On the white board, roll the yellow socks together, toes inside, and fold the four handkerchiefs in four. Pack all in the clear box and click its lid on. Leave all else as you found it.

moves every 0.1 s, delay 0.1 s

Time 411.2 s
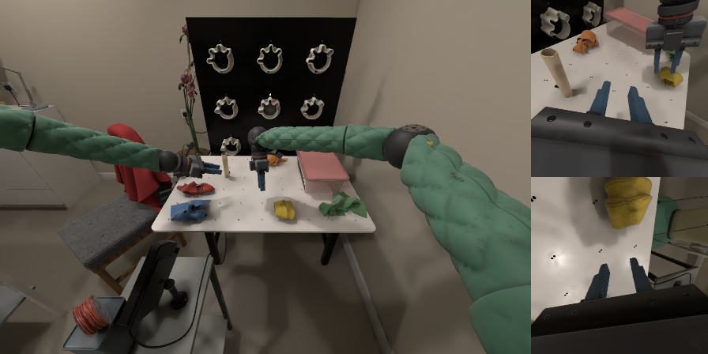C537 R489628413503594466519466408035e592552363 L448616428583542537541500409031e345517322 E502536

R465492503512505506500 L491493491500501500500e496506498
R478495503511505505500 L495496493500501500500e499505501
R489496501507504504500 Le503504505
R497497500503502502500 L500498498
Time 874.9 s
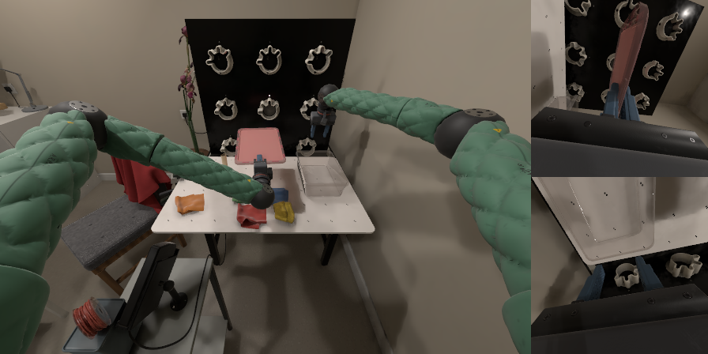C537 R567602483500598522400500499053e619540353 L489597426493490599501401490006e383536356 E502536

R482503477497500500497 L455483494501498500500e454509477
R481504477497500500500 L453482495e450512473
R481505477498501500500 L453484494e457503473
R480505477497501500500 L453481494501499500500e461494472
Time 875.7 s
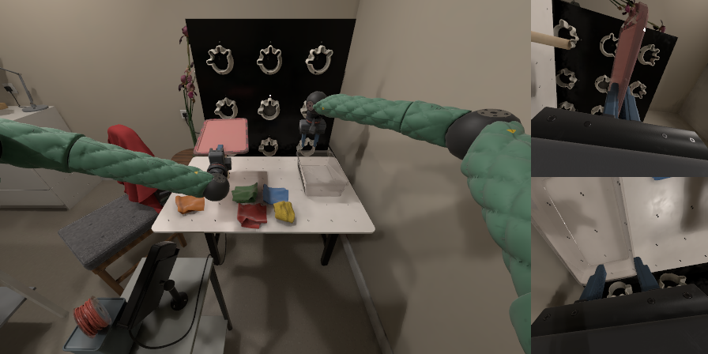C537 R551607465500599515400500500047e623540351 L452583422490489599501401489006e347535330 E502536

R481506480497500500497 L456483497501498500500
R481505481497500500500 L457482498
R483505482 L458484498501499500500e474499468
R483506483498500500500 L458483498501499500500e478497469
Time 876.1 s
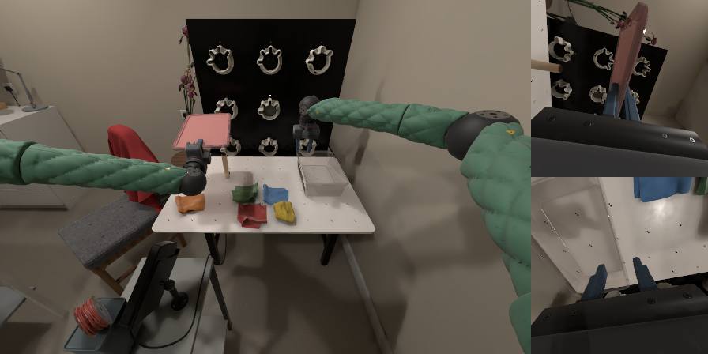C537 R544610458501599512400501500044e623541352 L434577421488489599501401489006e333536314 E502536

R484507484498501499500 L457482499501498500500e479499469
R481508483 L454482500e477502465
R479508483499500499497 L452482500500498500500e478503464
R478510483498500499497 L449481500e479504462
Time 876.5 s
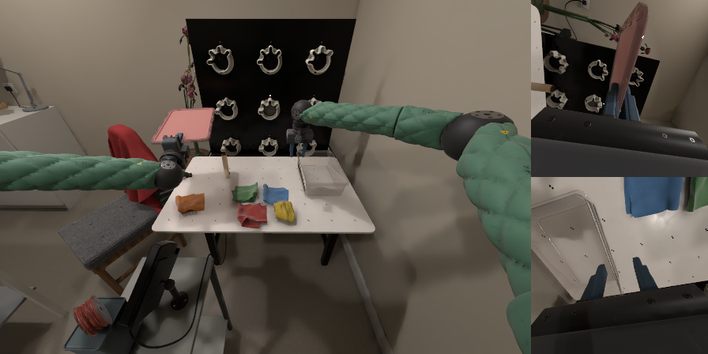C537 R535614450502600510400502500042e621541353 L413570422486489598501401489006e323536298 E502536

R478511483 L450481500e480510462
R477512483499500499500 L448480501501498500500
R476513483499500499500 L448480500
R476513484498501499500 L449481501
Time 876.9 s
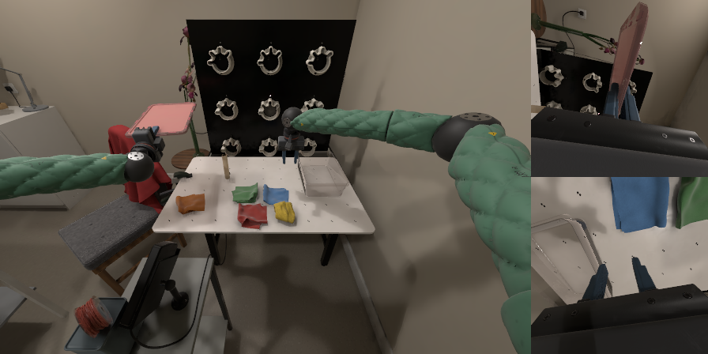C537 R526619445504600508400504500041e617544355 L394565422484489598501401489006e314541280 E502536

R476513484498501499500 L449480501501499501500
R476513484499500499500 L450481501501498501500
R477513484499500499497 L451480500500498500500
R478512486499500499500 L454482501500498500500
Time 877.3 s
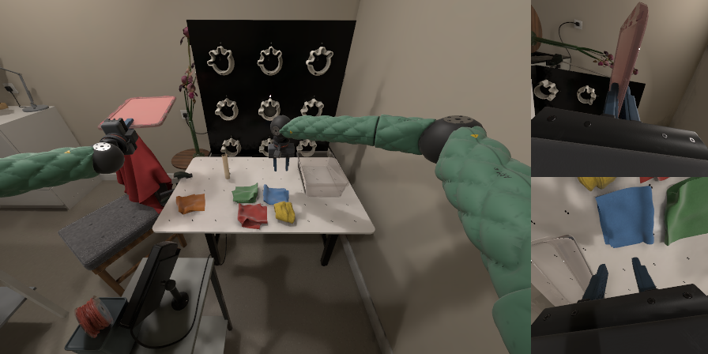C537 R517625439505600506400505501041e612546358 L374558423483488598502401489006e310545265 E502536

R478512486498500498500 L455481501
R481511488 L460484501501499500500
R481511488499500499500 L462484500501498500500
R484510489499501499500 L467487500
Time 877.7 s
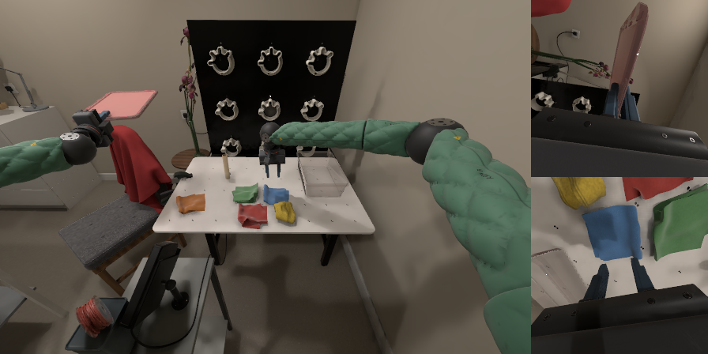C537 R507631433508600504400508501038e605549360 L354551424481489597502401489006e309548257 E502536

R486508490498501499500 L470487500500498500500
R488506492498500499497 L476489500
R491504493499500499500 L481490499501498500500
R494503495499500499500 L486493499
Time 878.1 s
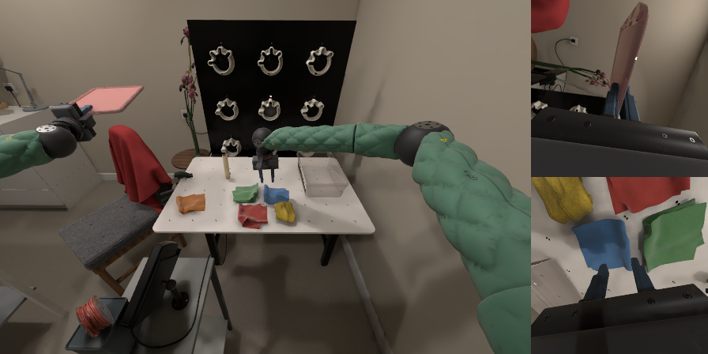C537 R502634430510600501400510501035e601550362 L343548425478489597502401489006e308549253 E502536

R496501496499500499500 L492494499
L497496499500499500500
hold
hold
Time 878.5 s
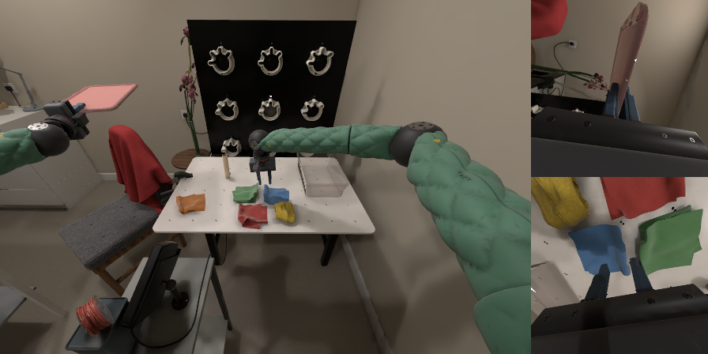C537 R501635429511599500401511501035e599551362 L340547425477489597502401489006e308549253 E502536

hold
hold
L502497498
R502499500 L503497498
hold
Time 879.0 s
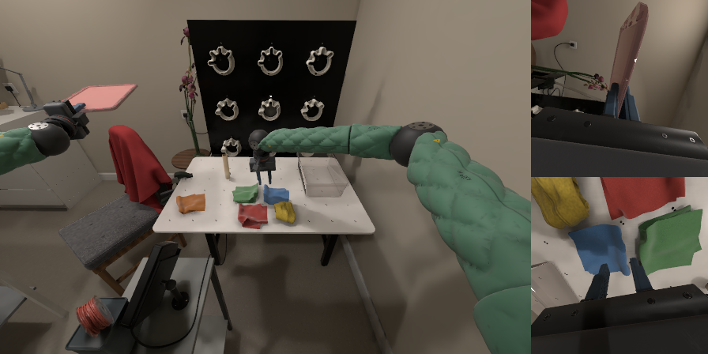C537 R501635429511599500401511501035e599551362 L341547425477489597502401489006e308549253 E502536

hold
R501498498
hold
R501501499500500500497
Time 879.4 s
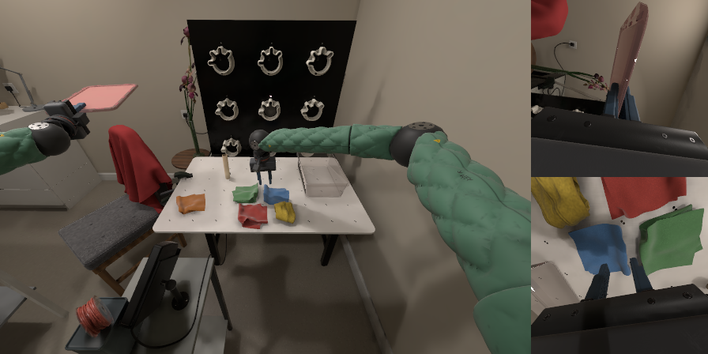C537 R501635429511599500401511501035e600551362 L341547425477489597502401489006e308549253 E502536

R502510499
R502521499500500501500
R502529499
R502531499
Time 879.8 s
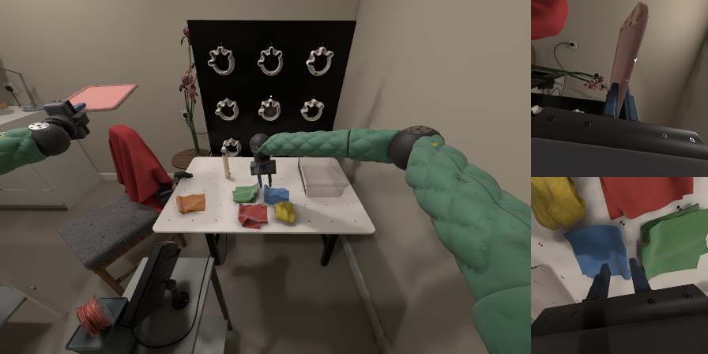C537 R501643430510600500400510501032e599555362 L341547425477489597502401489006e308549253 E502536

R501528499
R501522499
R501516499
R501510499501500501500
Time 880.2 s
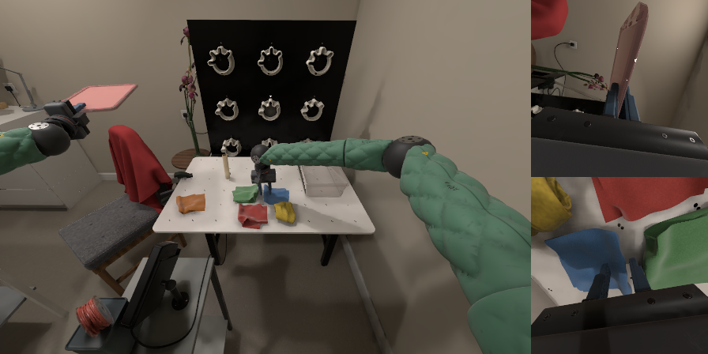C537 R501654430510600500400510501032e598561362 L341547425477489597502401489006e308549253 E502536

R501505498
hold
hold
R501498499500500500492
hold
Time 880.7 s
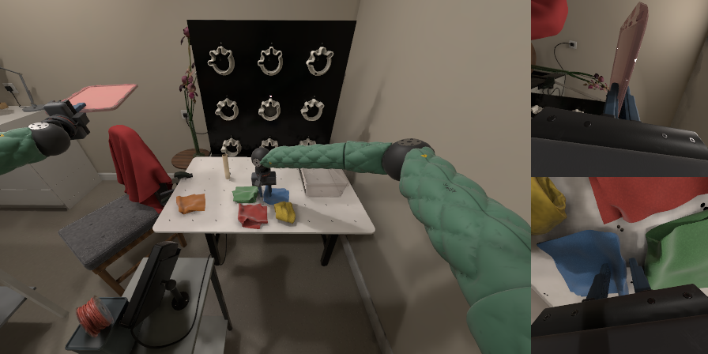C537 R501655429509600501400509501032e598562362 L341547425477489597502401489006e308549253 E502536

hold
hold
R502498499500500500490
R502498499500500500490
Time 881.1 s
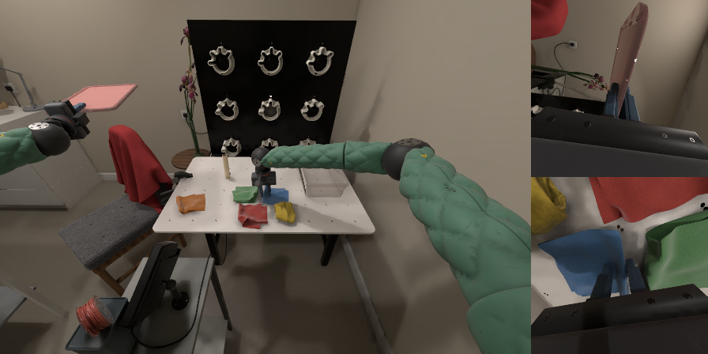C537 R502655429509600501400509501015e598562362 L341547425477489597502401489006e308549253 E502536

R503498498500500500497
R503499498
R504499498500500500495
hold
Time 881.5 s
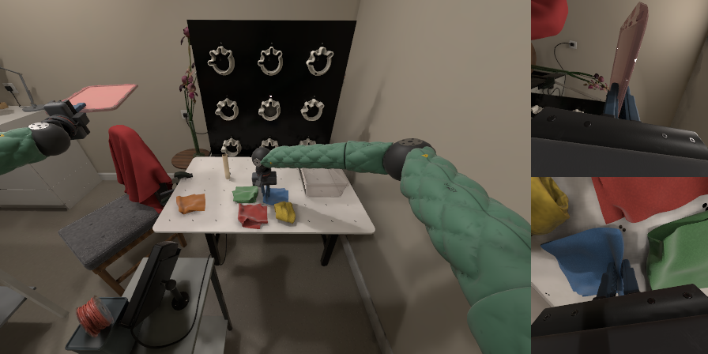C537 R502655429509600500400509501007e599562362 L341547425477489597502401489006e308549253 E502536

R504500499
R503500499
hold
hold
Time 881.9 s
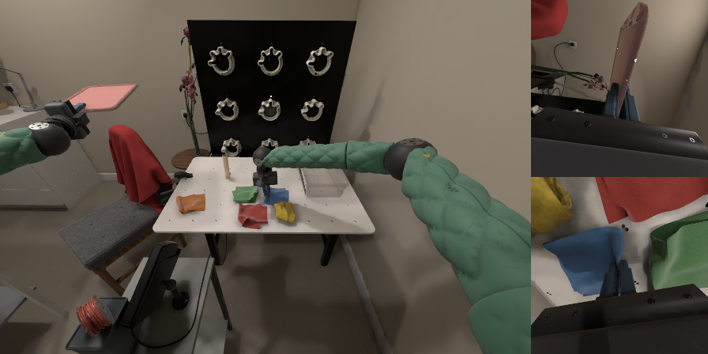C537 R503654429509600500400509501005e600562362 L341547425477489597502401489006e308549253 E502536

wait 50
R504491498
R506482498
R509471498
R512465496500501501495
